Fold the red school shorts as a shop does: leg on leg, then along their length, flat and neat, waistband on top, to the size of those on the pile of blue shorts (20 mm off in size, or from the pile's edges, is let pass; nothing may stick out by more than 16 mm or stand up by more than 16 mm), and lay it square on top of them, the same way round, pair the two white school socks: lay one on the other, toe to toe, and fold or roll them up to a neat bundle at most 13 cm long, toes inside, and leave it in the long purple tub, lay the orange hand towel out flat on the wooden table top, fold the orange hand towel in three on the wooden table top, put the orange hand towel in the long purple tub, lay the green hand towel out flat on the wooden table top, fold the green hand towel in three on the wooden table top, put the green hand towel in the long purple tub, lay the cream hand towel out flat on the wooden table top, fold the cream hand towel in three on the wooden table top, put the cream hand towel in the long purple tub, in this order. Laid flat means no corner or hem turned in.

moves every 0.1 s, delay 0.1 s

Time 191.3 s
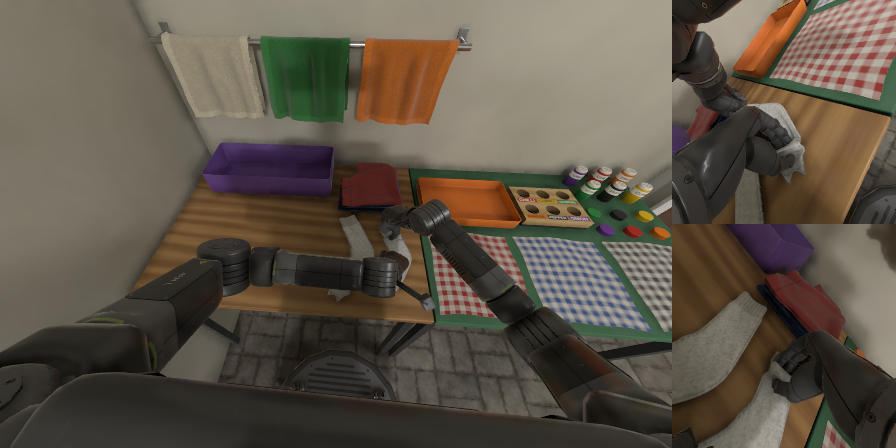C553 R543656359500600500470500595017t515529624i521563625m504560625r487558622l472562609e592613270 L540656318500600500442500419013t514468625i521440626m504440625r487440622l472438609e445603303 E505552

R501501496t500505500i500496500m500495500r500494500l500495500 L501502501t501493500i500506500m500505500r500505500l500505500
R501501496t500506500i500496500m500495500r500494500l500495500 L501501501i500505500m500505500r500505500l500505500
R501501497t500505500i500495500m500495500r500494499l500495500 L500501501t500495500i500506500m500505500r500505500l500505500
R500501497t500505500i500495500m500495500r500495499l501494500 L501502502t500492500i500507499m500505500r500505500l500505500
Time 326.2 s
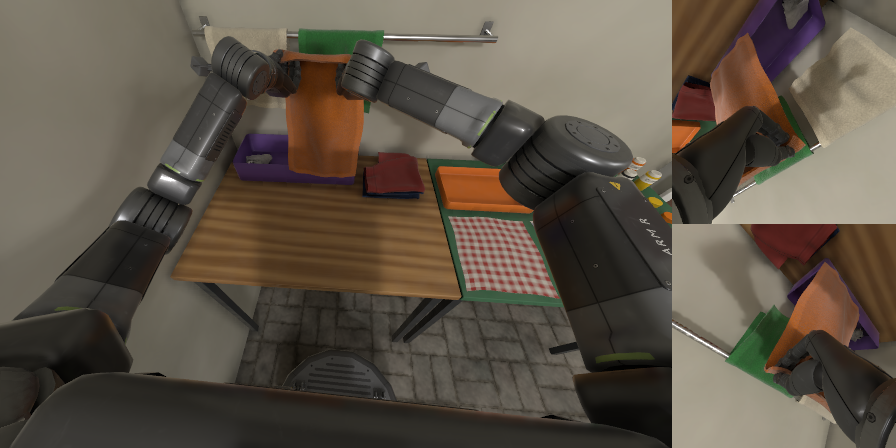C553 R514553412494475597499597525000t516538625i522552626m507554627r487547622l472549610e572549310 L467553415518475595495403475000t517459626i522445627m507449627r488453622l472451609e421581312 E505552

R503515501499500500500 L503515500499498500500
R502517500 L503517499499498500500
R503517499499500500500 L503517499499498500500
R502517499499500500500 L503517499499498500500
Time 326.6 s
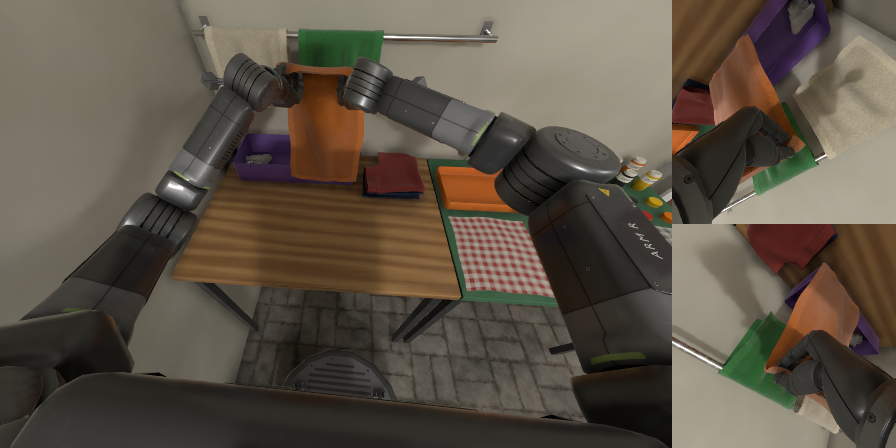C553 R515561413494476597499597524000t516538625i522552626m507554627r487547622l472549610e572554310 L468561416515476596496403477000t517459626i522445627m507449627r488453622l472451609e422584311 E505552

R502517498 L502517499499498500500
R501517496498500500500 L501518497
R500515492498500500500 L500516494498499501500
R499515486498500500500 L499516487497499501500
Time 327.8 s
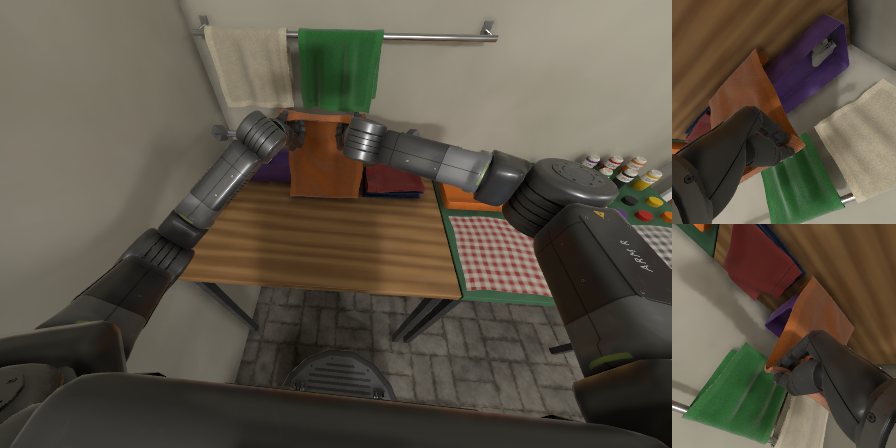C553 R514582397494485599499599514000t516538625i522552626m507554627r487547622l472549610e580563307 L467583400510485598498401485000t517459626i522445627m507449627r488453622l472451609e416597301 E505552

R499520477496500499500 L499519477496499500500
R499520477496500500500 L499520477496499501500
R498519477497500500500 L499519477497498501500
R498520477497500500500 L499520477497498500500
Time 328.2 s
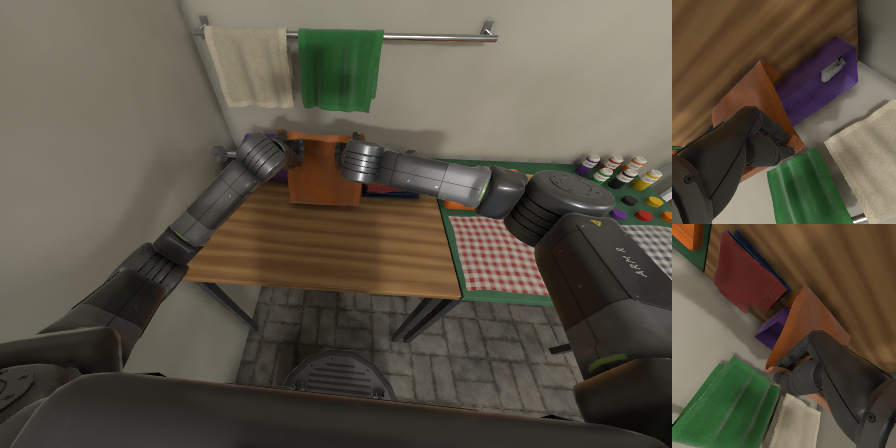C553 R513592387494492599499600508000t516538625i522552626m507554627r487547622l472549610e582568306 L466592390508492599499400492000t517459626i522445627m507449627r488453622l472451609e413602295 E505552

R499521476496500500500 L499521476496498500500
R499521476495500500500e503508497 L498521476496498501500e496512485
R498520477496500500500e501507498 L499520477496498500500
R498521476496500500500 L499520476496498500500
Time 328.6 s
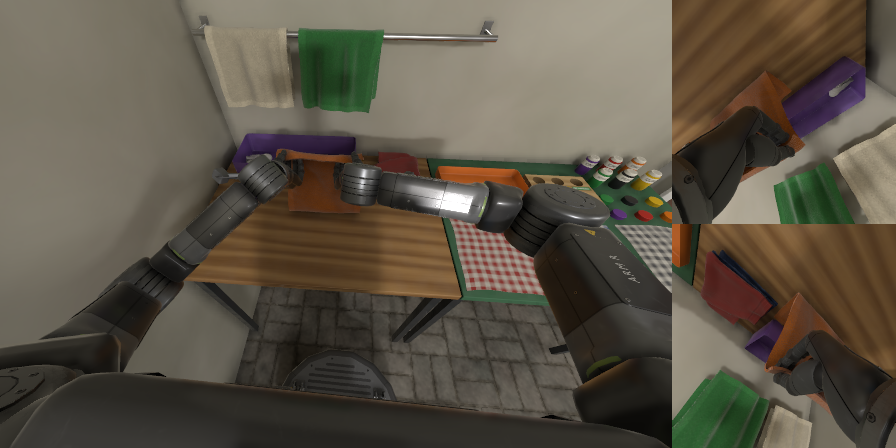C553 R512601377494498600500600502000t516538625i522552626m507554627r487547622l472549610e584572304 L465602381505497600500400497000t517459626i522445627m507449627r488453622l472451609e411607289 E505552

R498520476496500500500 L499519477496498500500
R499520476496501499500 L498520476495498500500
R498521476496501499500 L498521476495499500500
R498520477496500500500 L498521477496499500500
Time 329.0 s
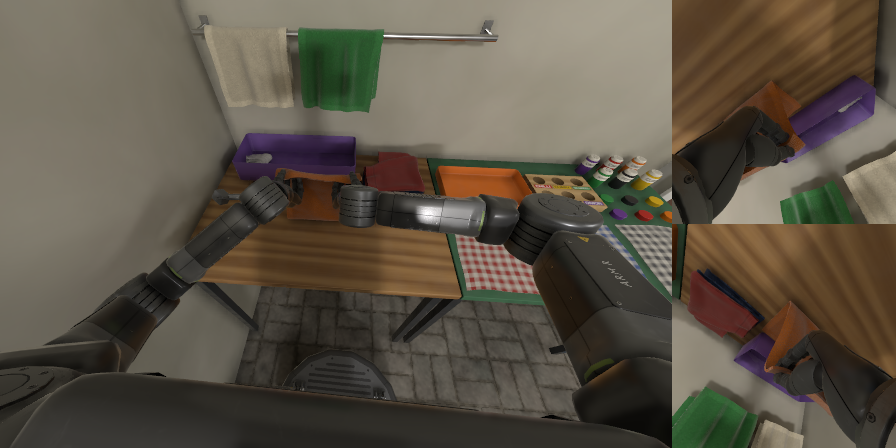C553 R511610368495503600500600497000t516538625i522552626m507554627r487547622l472549610e584577303 L464610372502503600500400503000t517459626i522445627m507449627r488453622l472451609e408610283 E505552

R498520477496500500500 L499521477496499500500
R499520477496500500500 L499520477496499500500
R499520477496500500500 L499519477496499501500
R499519478496500500500 L498519478496500500500e496506483
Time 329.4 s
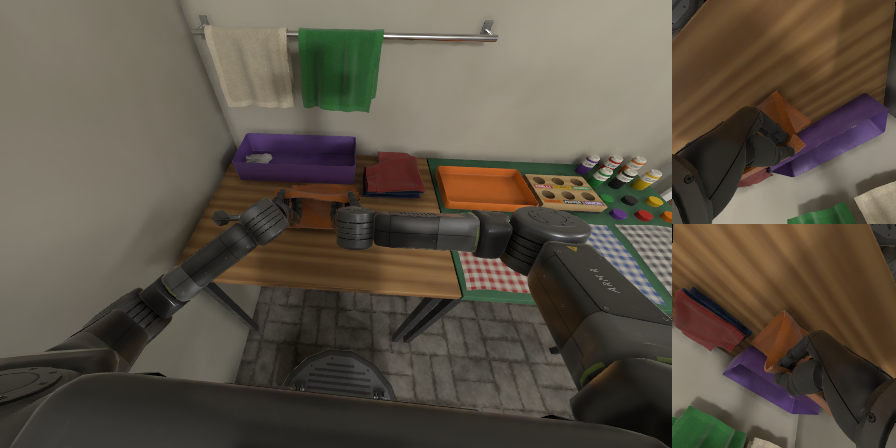C553 R510618360494508600501600492000t516538625i522552626m507554627r487547622l472549610e584581301 L463619364501509600500400509000t517459626i522445627m507449627r488453622l472451609e406612278 E505552

R498519478496500500500 L498519478496500500500
R498519478496500500500 L499519479496500500500
R499518479496500500500e498508497 L499518479496500500500
R499518480496500500500e498507497 L499518480497500500500
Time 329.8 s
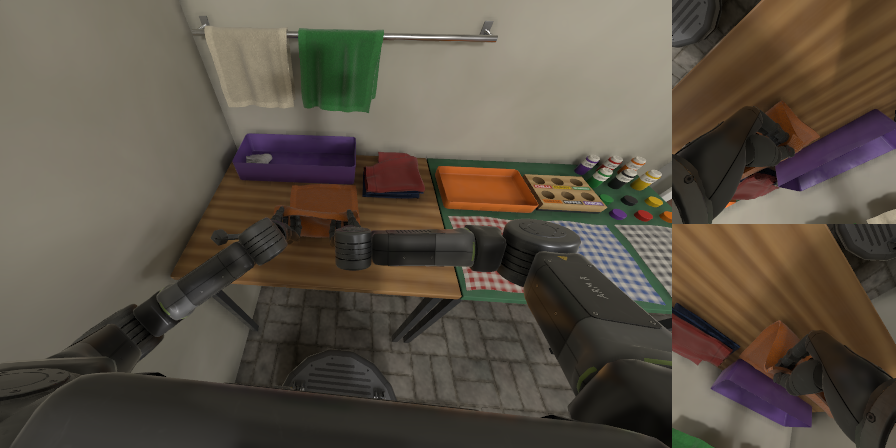C553 R509628350494515599501599485000t516538625i522552626m507554627r487547622l472549610e583587299 L462628354501515599500401515000t517459626i522445627m507449627r488453622l472451609e404615270 E505552

R499517481497500499500e497506497 L499518480497500500500
R498516481497500500500e497505498 L499516481497500500500
R499516481497500500500e497503500 L498515481497500500500
R499516481497500500500e496502501 L499515482497500501500
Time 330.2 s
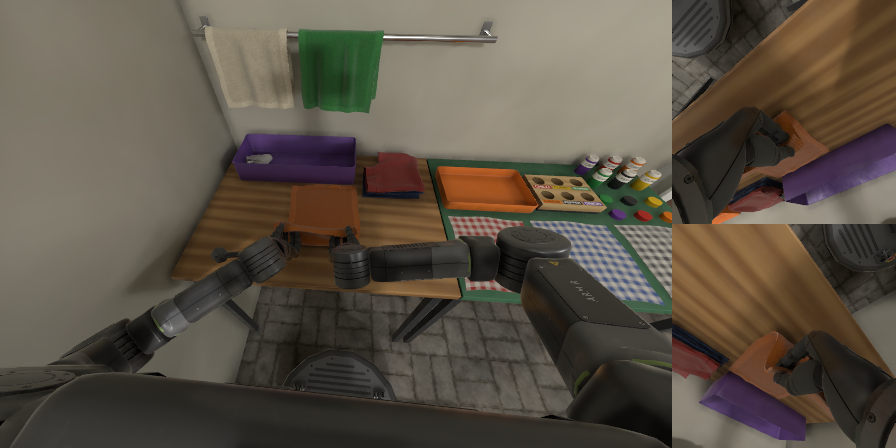C553 R509634343494518598501598482000t516538625i522552626m507554627r487547622l472549610e582589298 L462635347501519598500402519000t517459626i522445627m507449627r488453622l472451609e402616265 E505552

R499514483497500500500e496500501 L499514482497500500500
R499513484497500500500e496500501 L499513483497500500500
R499513484497500500500e495500502 L499513483
R499513484e495501502 L499512484498500500500
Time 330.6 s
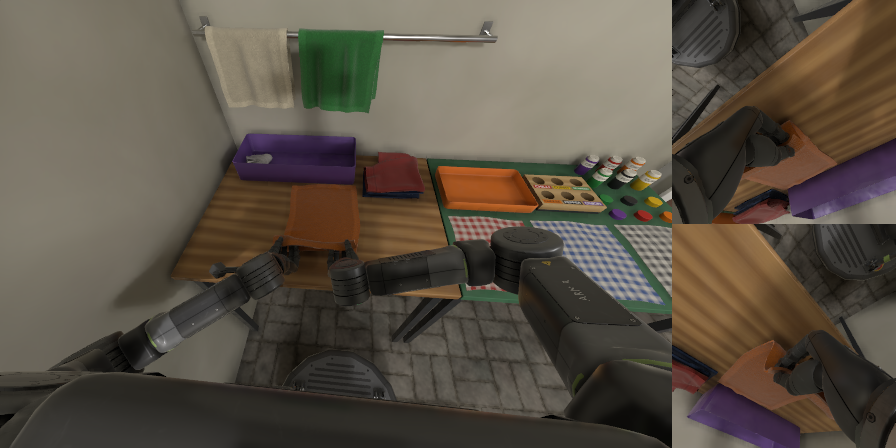C553 R508641336494522597501597478000t516539625i522552626m507554627r487547622l472549610e581589299 L461642340501523597500403523000t517459626i522445627m507449627r488453622l472451609e400616260 E505552

R499512485498500500500e495500502 L499511485498500500500
R500511485498500500500e495500501 L499510485498500500500
R500510486498500500500e495500501 L500509486
R499509488498500500500e495501501 L500509487498500500500
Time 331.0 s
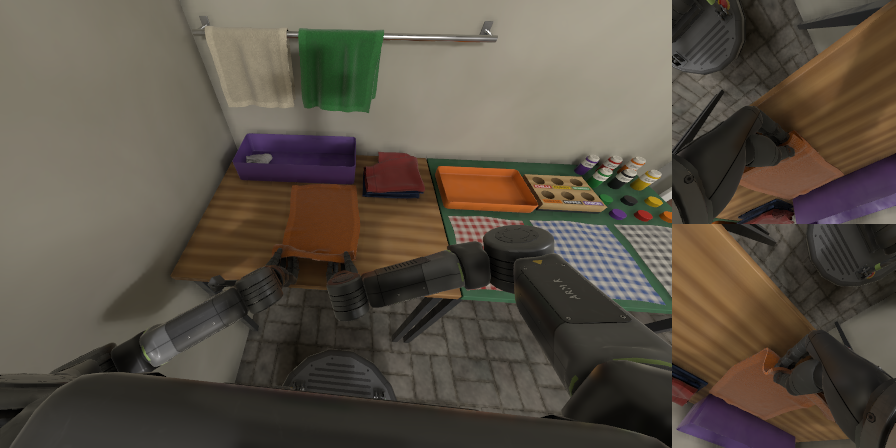C553 R507647329495525597501597475000t516539625i522553626m507554627r487547622l472549610e578589299 L460647333501525597500403525000t517459626i522445627m507449627r488453622l472451609e398616254 E505552

R499508489e494501502 L499508488
R500508489498500500500e495500501 L499507489
R500507491e496500501 L500506491499500500500
R500504494 L500504494
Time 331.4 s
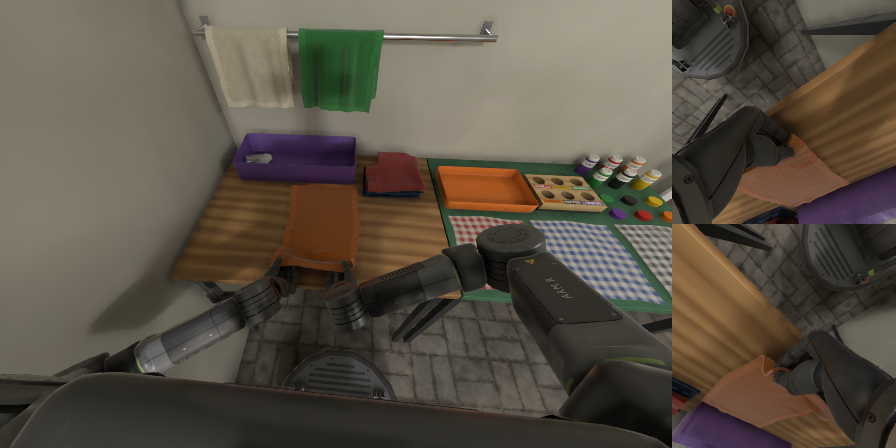C553 R507651324495528596501596472000t516539625i522553626m507554627r487547622l472549610e576590300 L460651328501527596500404527000t517459626i522445627m507449627r488453622l472451609e397616251 E505552

Lt503462480
L501499500
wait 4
L500500501
L500500502
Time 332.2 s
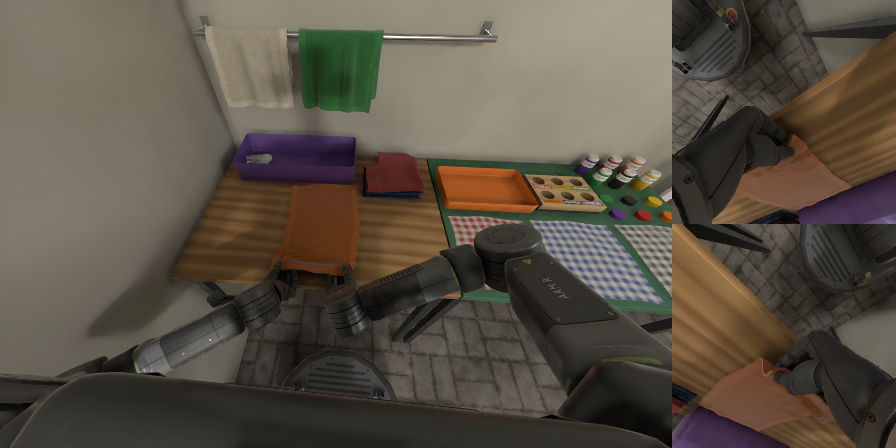C553 R507651324494528596501596472000t516539625i522553626m507554627r487547622l472549610e576590300 L460651327501528596500404528000t517459626i522445627m507449627r488453622l472451609e397616251 E505552

hold
L501499500
hold
hold
R501494500501500500500 L501493500501500501500
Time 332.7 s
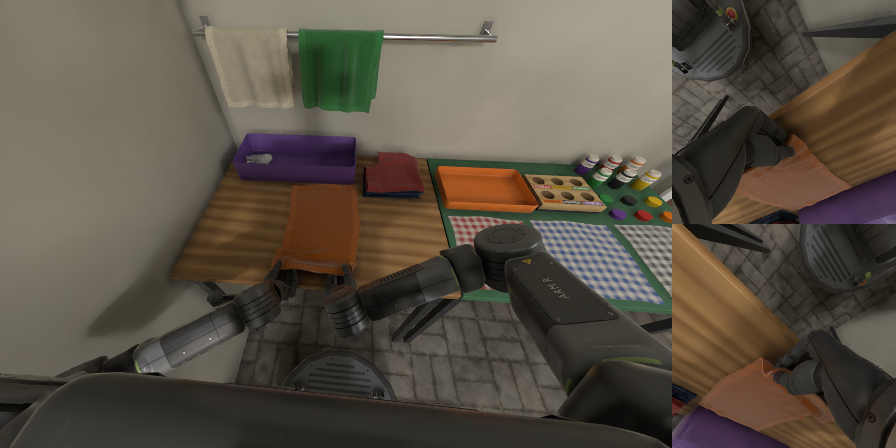C553 R507651324494528596501596472000t516539625i522553626m507554627r487547622l472549610e576590300 L460652327501528596500404528000t517459626i522445627m507449627r488453622l472451609e397616251 E505552

R501488500502500500500 L501487500
R501483500 L501482500502500500500
R501482500502500500500 L500482500502500500500
R501483500503500500500 L500482500502500500500
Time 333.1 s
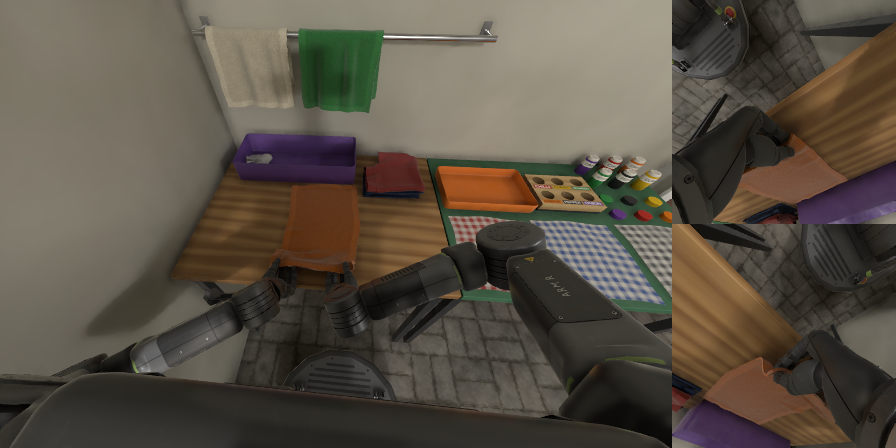C553 R507645323494526596501597474000t516539625i522553626m507554627r487547622l472549610e576588301 L460645327501525597500403525000t517459626i522445627m507449627r488453622l472451609e396615252 E505552

R501484500503500500500 L501483500502500500500
R501487500 L501486500502500500500
R501490500501500500500 L501489500
R500495499 L500495499
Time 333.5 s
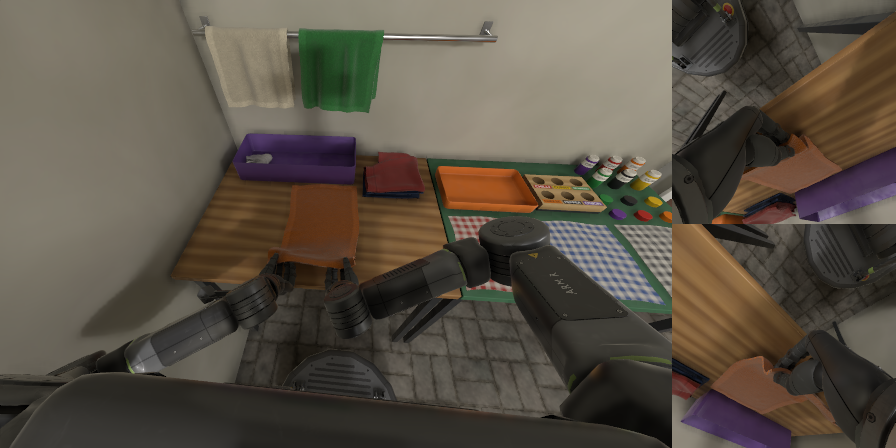C553 R507640323494523597501597477000t516539625i522553626m507554627r487547622l472549610e577586302 L460640327501523597500403523000t517459626i522445627m507449627r488453622l472451609e396615253 E505552

R500500497500500500500 L500501496
R500506493499500500500 L500507492499499500500
R500510490498500500500e496505499 L500511489498500500500
R500512490498500500500e496505498 L500513489498500500500
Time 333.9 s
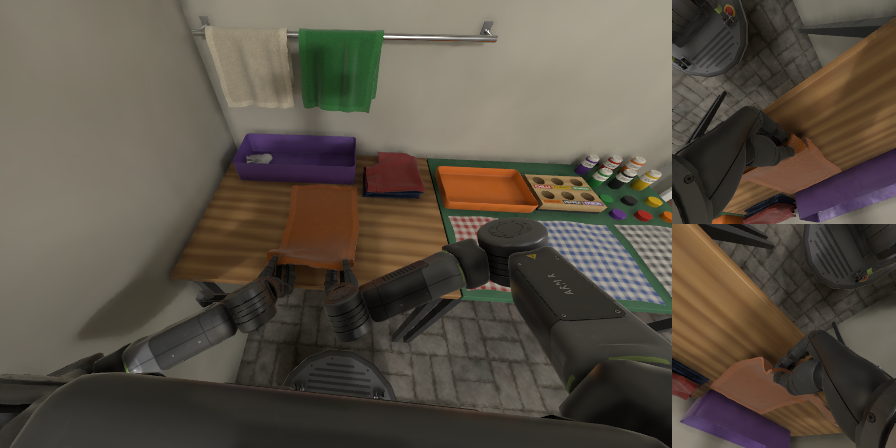C553 R507642321494524597502597476000t516539625i522553626m507554627r487547622l472549610e576587301 L459641325501524597500403524000t517459626i522445627m507449627r488453622l472451609e395615252 E505552

R500512492498500500500 L499513491498500500500
R500512494498500500500 L500512494498500500500
R501512496497500500500 L501512496498500501500
R501512497e498502500 L501512497498500500500
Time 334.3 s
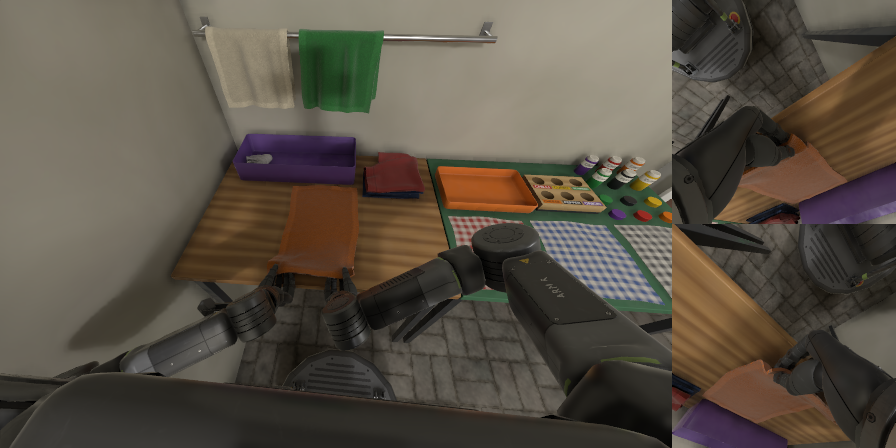C553 R506648318494527596502596473000t516539625i522553626m507554627r487547622l472549610e575590300 L459648321501527596500404527000t517459626i522445627m507449627r488453622l472451609e395615249 E505552

R501511498498500500500e497501501 L501511498498500500500
R501510499e497501500 L500509499498500500500
R500508499499500500500 L501507500
R501504499499500500500 L501504500
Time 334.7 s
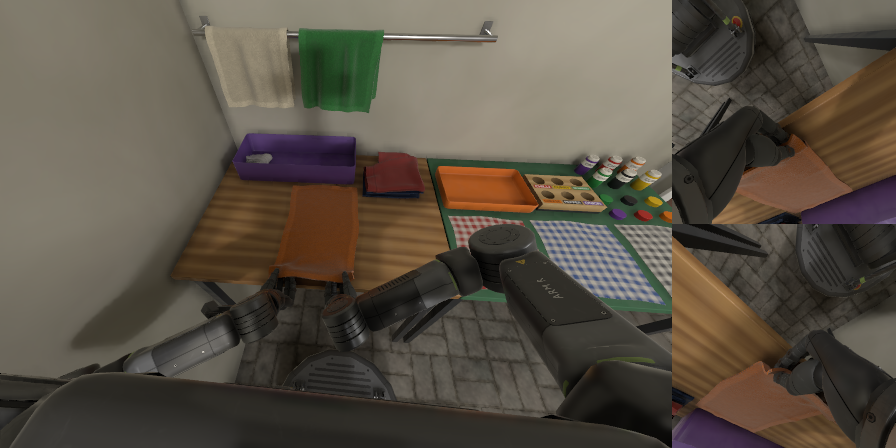C553 R506652318495529596502596471000t516539625i522553626m507554627r487547622l472549610e574591300 L459652321501529596500404529000t517459626i522445627m507449627r488453622l472451609e395615248 E505552

R501501500
hold
hold
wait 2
R501500500
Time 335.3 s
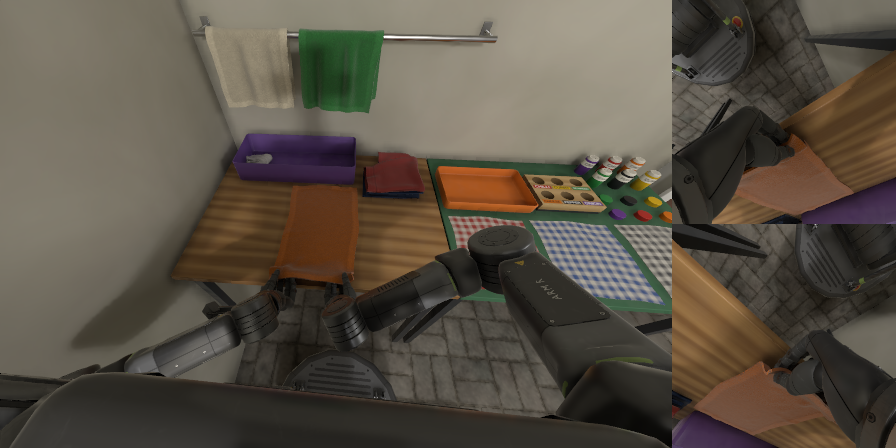C553 R506652318495529595502596471000t516539625i522553626m507554627r487547622l472549610e574591300 L459653321501529596500404529000t517459626i522445627m507449627r488453622l472451609e395615248 E505552

R501500501
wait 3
R501499500t503533484i497480491m498488494r500502500l500502500 L500498500t502466482i497522490m498512493r500499500l500499500
R501497500t501517493i499495498m498496496r500507500l499506500 L501497500t500483492i498510495m498503496r499492500l499495500
R500496500t499498499i499506499m498507499r500514500l499515500 L501496499t498504498i499495499m498491498r500488501l499486500
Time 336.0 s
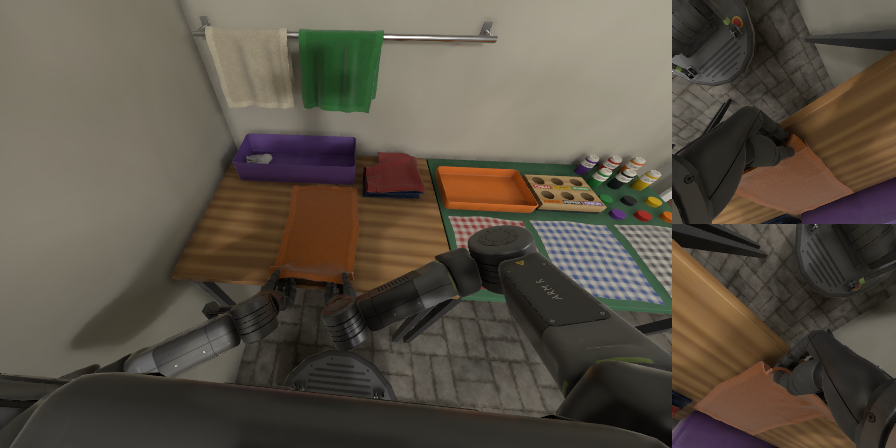C553 R506652318495529595502596471000t516539625i522554627m505554627r487549622l472551609e574591300 L459652321501529596500404529000t517458625i522444627m504449626r487451622l472450609e395615248 E505552

R500497500t499490500i499511499m499511499l500516500 Lt498512499i499491499m500487499r500485500l500484500
R500498499t499488500i499512498m500510499r501507499l502507499 L500498499t498515500i499491499m500486500
R501498498i500508499r500506500l501505500 L500498499t499511500i500494499m500492500r500494499l501494500
R501500496t500497500i500502500m500506501 L500499496t500504500i500498499
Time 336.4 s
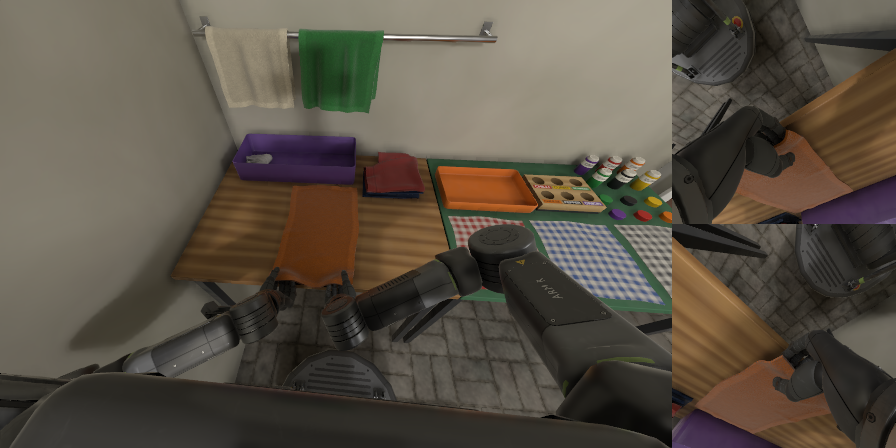C553 R506651318495529595502596471020t515529624i521565625m504562624r488561621l473564609e574590300 L459651320501529596500404529019t515471624i521435625m504438624r487436622l472434609e394615248 E505552

R500501494m500506501l500503500 L500501494i500501500m500494502
R499501489t500501500e495501501 L500501490
R499501485m499505501e492499503 L500501488t500499500
R499500485m500499501e491499503 L500500486m500501500
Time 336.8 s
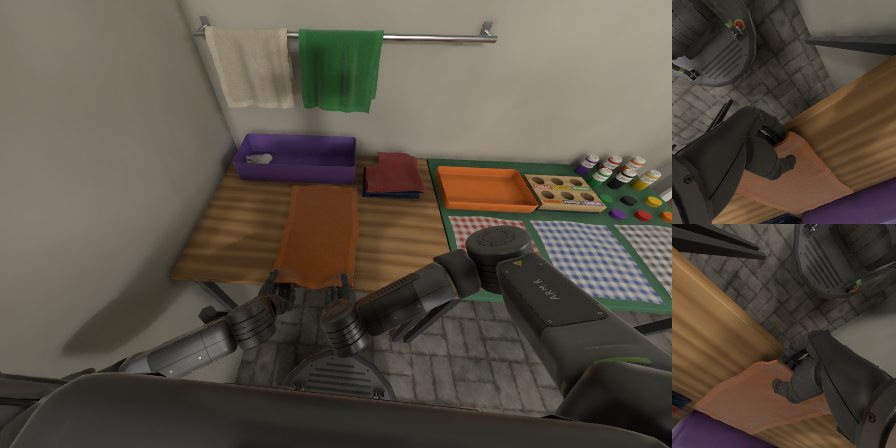C553 R506651313494529595502596471022t515529624i521565625m504567625r487564622l473566609e572591300 L459651317501529596500404529022t515471624i521436625m504433626r487435621l473433609e394614246 E505552

R499499485m500497500e492500502 L499499485m500503499
R499497485e492501501 L499497485
R500496486e493501501 L499495486
R501494490 L500493490
